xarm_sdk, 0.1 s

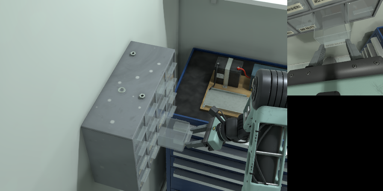R 480 -499 1194, 82 1 -57, 1 -100 0, 56. Camera 266 404 2393, 27 -63 -73, -94 -34 -5
arm.set_servo_cartesian([480.0, -498.6, 1194.4, -179.7, -55.5, 0.2])
arm.set_gripper_position(429)

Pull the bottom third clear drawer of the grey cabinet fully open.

arm.set_servo_cartesian([453.5, -498.5, 1194.4, -179.9, -55.3, 0.2])
arm.set_gripper_position(351)
